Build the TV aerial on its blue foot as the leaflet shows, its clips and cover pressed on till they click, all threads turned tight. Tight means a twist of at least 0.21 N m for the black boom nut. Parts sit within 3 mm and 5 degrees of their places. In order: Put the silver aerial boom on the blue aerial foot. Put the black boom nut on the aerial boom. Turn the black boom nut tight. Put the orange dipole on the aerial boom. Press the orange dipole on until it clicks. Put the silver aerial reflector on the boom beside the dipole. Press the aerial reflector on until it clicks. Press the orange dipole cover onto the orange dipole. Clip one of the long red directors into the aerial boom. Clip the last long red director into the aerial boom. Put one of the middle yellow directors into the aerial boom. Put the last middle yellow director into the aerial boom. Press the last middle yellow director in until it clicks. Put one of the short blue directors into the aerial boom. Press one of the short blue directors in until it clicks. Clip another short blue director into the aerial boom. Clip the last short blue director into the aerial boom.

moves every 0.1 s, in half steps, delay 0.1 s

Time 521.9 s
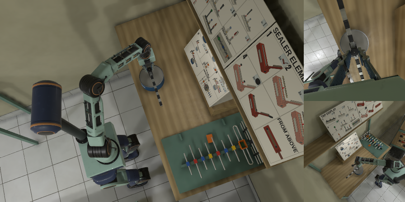C571 R455897438500600499596500527028e399801375

hold
hold
R500496500
R500484500
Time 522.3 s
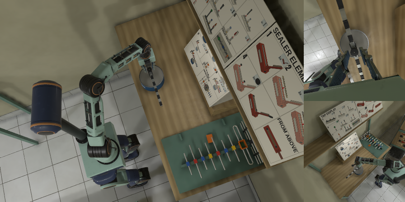C571 R455898438500600499597500526040e399801375

R502470496502500502500
R511466489
R523470477
R539480460498502500500
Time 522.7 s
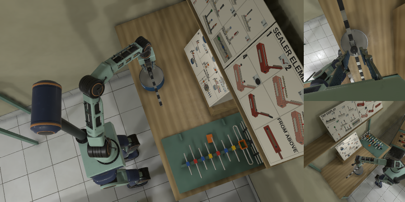C571 R457892436499600500597501526040e400798373

R552486445498502498500
R564490432498500496500
R573496424498500494500e515486479
R577500423500500492500e517488481
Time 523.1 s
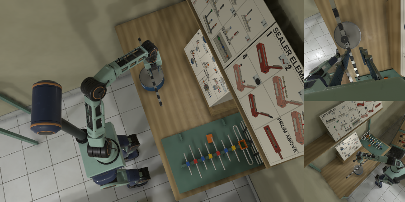C571 R469889424502600499597499525040e404795368

R577504423499500492500
R577506421499500492500
R577508421499500492500
R577510421499500490500
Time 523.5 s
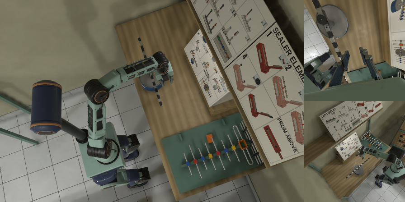C571 R486890407507600499597493525040e410793364

R577512423499500490500
R577512421499500490500
R577514421499500490500
R577514423499502488500
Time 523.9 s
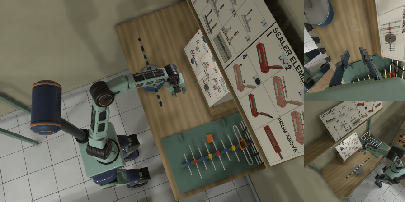C571 R503892389514599498596487525040e417793361

R577514423497502488500
R577514423497500488500
R577514425499500488500
R579516421499500488500
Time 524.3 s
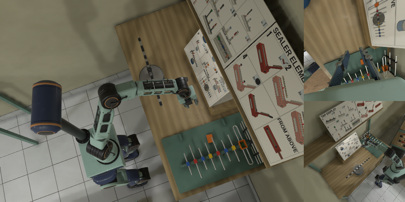C571 R520896373522598497595480525040e425796358

R579518421499500490500
R577518423499500490500
R575518423499500488500
R577518425499500488500
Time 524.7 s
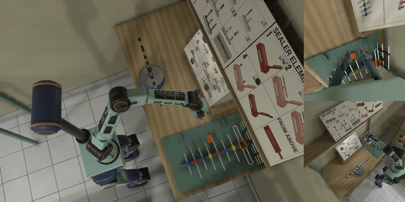C571 R537900356528596496593474525040e437800354

R579520423499502488500
R577522425501502490500
R577520423499500490500e556534471
R579522423499500490500e558540470
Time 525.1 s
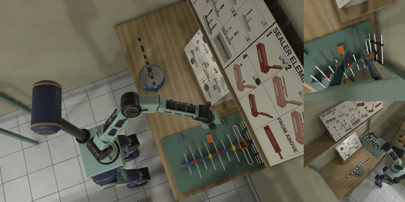C571 R554904339535594495591467525040e450807348

R577524429501500490500e556540463
R577526427501500490500
R577528427499500492500
R572530434499500492500
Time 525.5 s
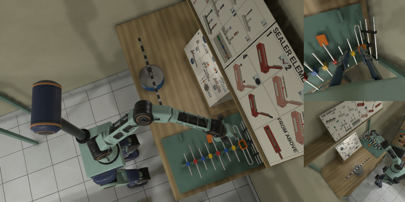C571 R571910323540591495589462525040e463817339

R568530442
R553528457
R534524476500500496500
R514514493
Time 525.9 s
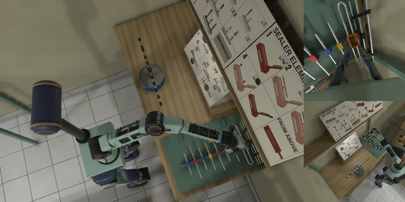C571 R584917311542591494588460525040e471828332

hold
R500500500
hold
R500502500
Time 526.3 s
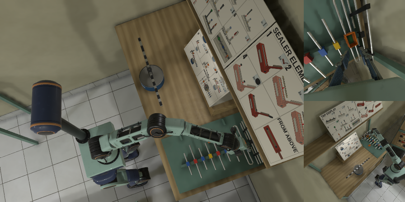C571 R585917311544590494588459525040e472829332

R504510500500498500500
R508520500500496502500
R512528501
R516530501
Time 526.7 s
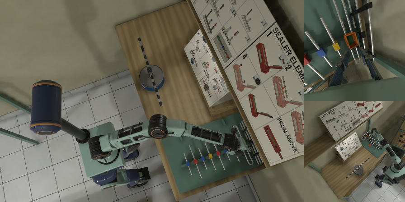C571 R587921311543590495588460527040e473832330

R514526501
R510518499
R504508498
hold
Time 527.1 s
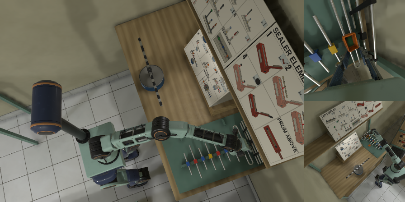C571 R589925311543590495588460527040e475837329

hold
hold
R500500500500500500460
hold
hold
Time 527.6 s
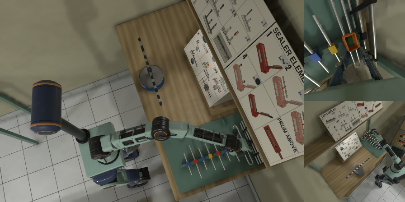C571 R589925311543590495588460527034e475837329

hold
hold
hold
R500490500500500498500
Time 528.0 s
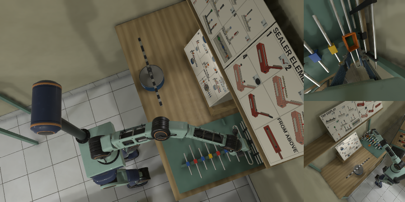C571 R589925311543590495588460527025e475837329

R500472500500500496500
R498454504
R496444508
R489444513500498500500
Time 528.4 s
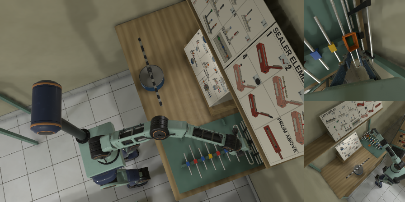C571 R588919311545589495587458527025e473831330

R485446519500494500500
R478448527500492500500
R472452534500490502500
R467452542500490502500
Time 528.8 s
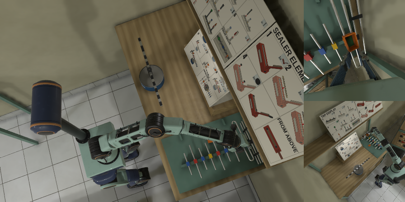C571 R585907316545589497585458531025e468822333

R461454550500488502500
R456458555500486502500
R452460563500484500500
R446462569500484500500
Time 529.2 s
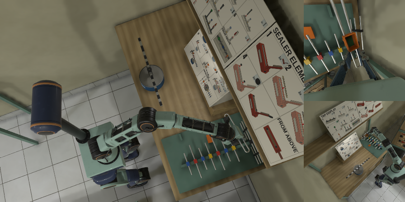C571 R576897327545589502582458539025e458810337

R441466573500482502500
R437468580502478502500
R437472582502478502500
R435476584500476502500e447464517
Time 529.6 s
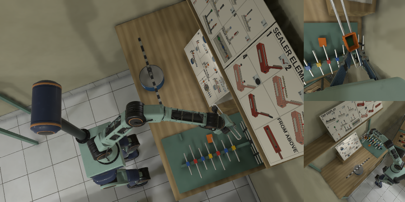C571 R563890344545589509575457550025e446799340

R435480584500476502500
R435482584500476502500
R435482582500476502500
R433484584500474502500
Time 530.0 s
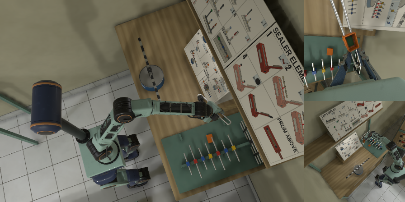C571 R548885362542589516565458563025e434792342

R433488586500474502500
R433490586500474502500
R433490586502474502500
R433492586502474502500
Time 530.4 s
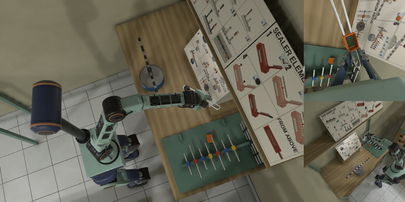C571 R533883380538589524552458575025e426788342

R433494584500472500500
R435494586500472500500
R435496584502474502500
R433498586502474502500
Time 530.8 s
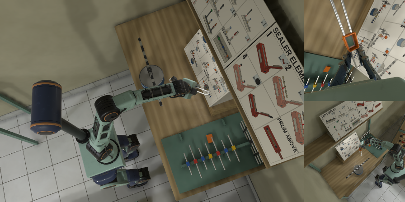C571 R519881399532589531536458583025e421786343

R433498586500474500500
R431498586500474500500
R433500586500474500500
R433502586502474500500
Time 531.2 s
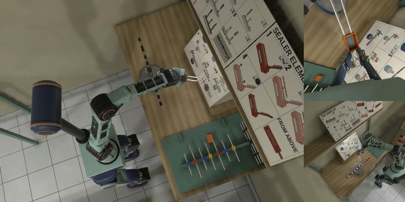C571 R504881417526590536519458589025e418786345

R433502586502476502500
R433504584500476502500
R433506584500476500500
R433508584502478500500e490512533
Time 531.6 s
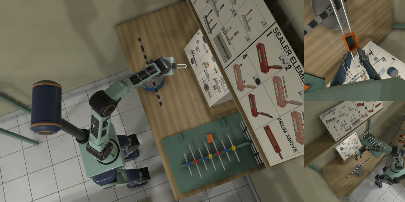C571 R489882436518590540503459591025e417788351

R433506586502480500500
R433508584500480500500
R435510584500480500500
R435514584502482500500
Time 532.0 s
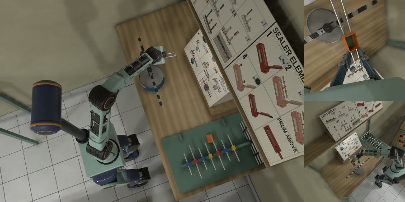C571 R474884454511590543488459590025e415792359

R435516584502484500500
R435518580502486500500
R441520573502488500500
R457522553
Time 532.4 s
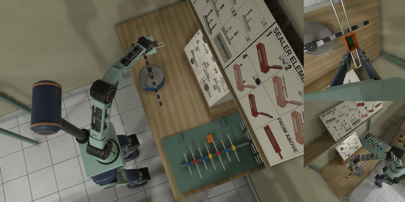C571 R460888472507590544478458588025e413798369

R474522532
R487516517
hold
hold
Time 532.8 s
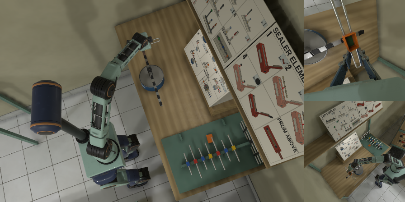C571 R454892479506589545477458588025e413801372

hold
hold
R500512498498498500500
R500524498496498500500
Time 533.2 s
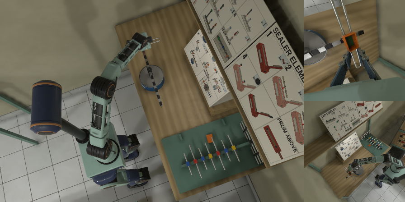C571 R454892478506589545476458587025e413801373

R500530498
R500526500
R500522500
R500518498
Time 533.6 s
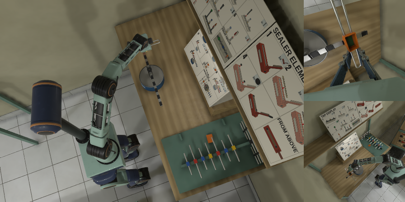C571 R454898478506590543476459588025e413803374

R500512500
hold
R500502498
hold
